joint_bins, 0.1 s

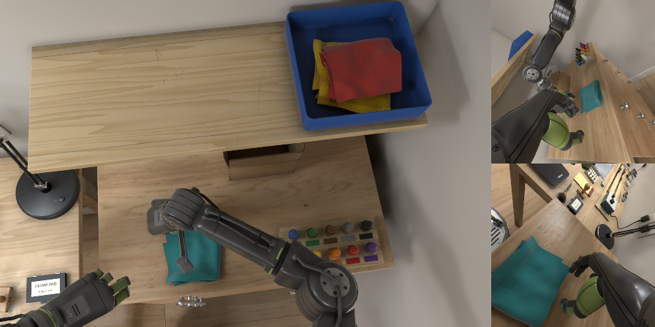R joints 68 19 -74 73 71 -71 -34, 548 -49 44, 9 -32 -94, 16 94 -31, 53, tips 15 13 124, 24 81 125, 6 81 126, -10 40 66, -22 39 59. L joints 71 58 -77 126 73 -46 -12, 420 97 157, 29 -8 -95, -22 96 -15, 35, tips 15 -22 125, 24 -72 125, 6 -72 125, -10 -40 66, -21 -39 59. Torso joints 468. Base. Camera 337 -149 1044, 31 -8 -95, -22 -98 1

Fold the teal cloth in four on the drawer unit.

127 127 128 125 128 129 126 140 128 128 128 128 128 128 128 128 128 128 128 128 128 128 128 128 128 128 128 128 128 128 94 128 128 128 128 128 128 128 128 128 128 128 128 128 128 128 128 128 128 128
